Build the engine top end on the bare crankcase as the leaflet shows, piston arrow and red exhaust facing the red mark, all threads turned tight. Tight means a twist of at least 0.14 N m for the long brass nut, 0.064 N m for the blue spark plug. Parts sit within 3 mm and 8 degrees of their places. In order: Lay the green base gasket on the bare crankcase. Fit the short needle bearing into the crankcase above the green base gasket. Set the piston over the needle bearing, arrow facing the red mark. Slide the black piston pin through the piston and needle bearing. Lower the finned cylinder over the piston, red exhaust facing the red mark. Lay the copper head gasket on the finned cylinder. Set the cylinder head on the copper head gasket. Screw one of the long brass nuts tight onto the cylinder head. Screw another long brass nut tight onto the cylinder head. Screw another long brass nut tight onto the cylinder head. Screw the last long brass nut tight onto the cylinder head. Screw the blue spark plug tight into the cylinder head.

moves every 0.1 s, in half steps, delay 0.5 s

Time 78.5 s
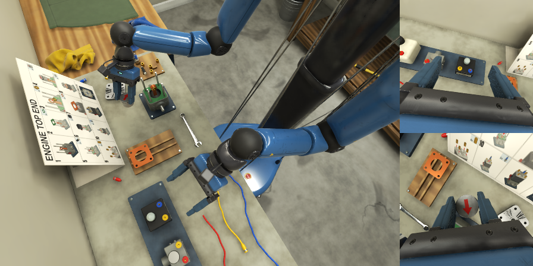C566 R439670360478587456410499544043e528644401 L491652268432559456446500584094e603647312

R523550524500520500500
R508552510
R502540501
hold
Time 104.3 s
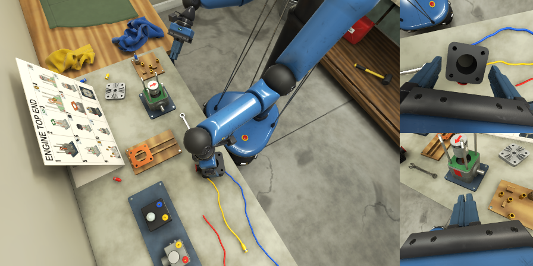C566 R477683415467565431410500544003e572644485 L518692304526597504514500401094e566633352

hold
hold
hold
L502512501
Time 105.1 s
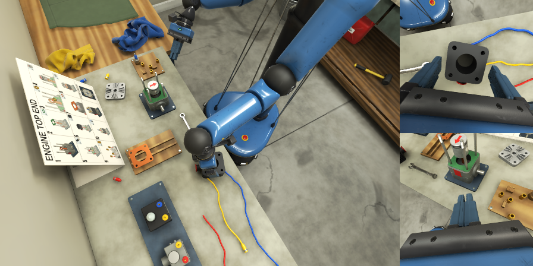C566 R477683415467565431410500544003e571644485 L518692304526597503513500401094e566633352

L503518499
hold
L500502500
hold
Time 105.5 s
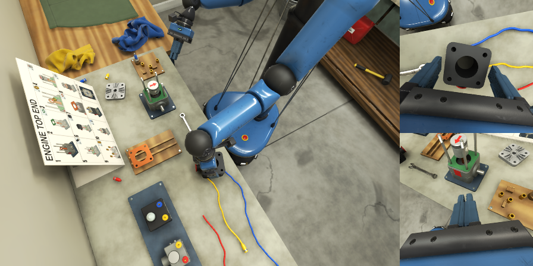C566 R477683415467565431410500544003e571644485 L519697304526597503513500401094e566633352

hold
L500500500502500501484
hold
L500498500500500500500
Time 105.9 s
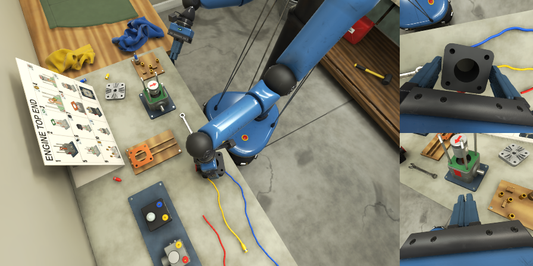C566 R477683415467565431410500544003e571644485 L519700304526597503513500401094e566633352

hold
hold
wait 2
L502500501500500500492
hold
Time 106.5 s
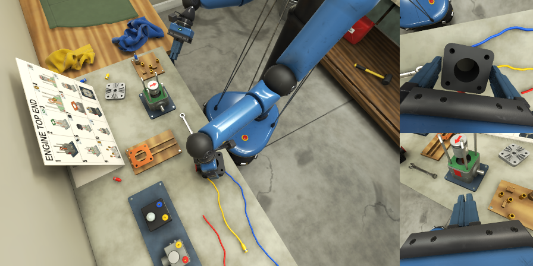C566 R477683415467565431410500544003e571644485 L519700304526597504513500401086e566633352

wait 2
L494480510500514500500
L484462521500534500500
L473450535500558500500
L464446550500578500500
L459446554500586500500
L459450554500588500500
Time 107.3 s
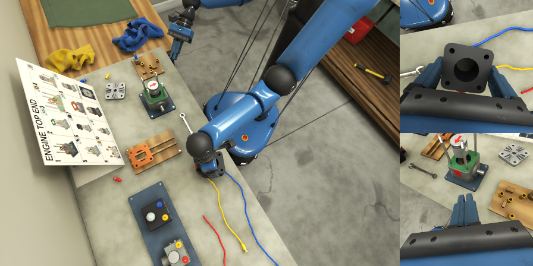C566 R477683415467565431410500544003e571644485 L519700305526597503512500401086e566634353

L459452554500588500500
L459454554500588500500
L459454554500588500500
R502500501 L458452556500588500500
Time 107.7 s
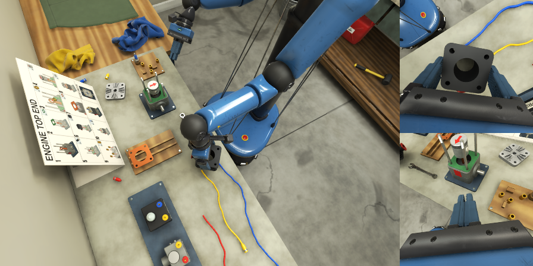C566 R477683415467565431410500544003e571644485 L512688315523597489456500410086e567637361

L457452558500590500500
L456452560500590500500
L457452561500588500500
L458452559500588500500
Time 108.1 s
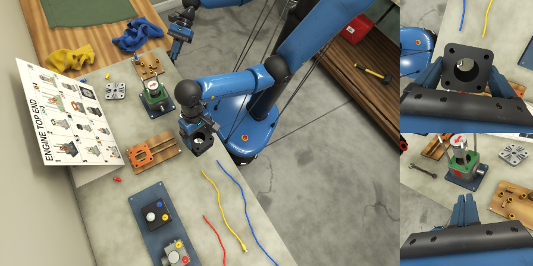C566 R477683415467565431410500544003e571644485 L502679327511597476409500458086e569639369

L457452561500588500500
L458452559500586500500
L463458555500578500500
L471466546500564500500
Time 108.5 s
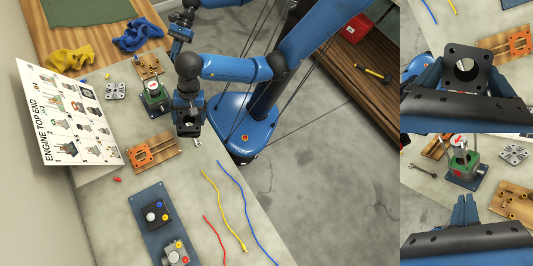C566 R477683415467565431410500544003e571644485 L494670338496597474402500518086e569640373

L486478526500536500500
L497490508
hold
hold
